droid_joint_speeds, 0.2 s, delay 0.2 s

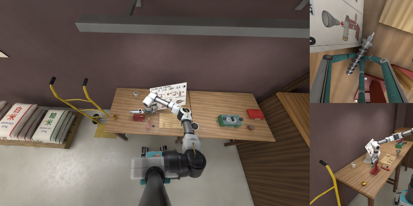R joints 62 13 -80 68 -122 81 72, 563 38 14, 9 -3 -100, -95 29 -9, 12, tips 0 -27 199, 3 3 199, -4 4 199. Torso joints 458. Base. Camera 47 -7 1165, 48 -2 -88, -4 -100 0

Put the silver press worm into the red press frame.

[0.05, 0.03, 0.02, 0.09, 0.03, 0.08, 0.04, 0.86, 0.000, 0.000, 0.000, 0.000, 0.000, 0.000, 0.000, 0.000, 0.000, 0.000, 0.000, 0.000, 0.00]
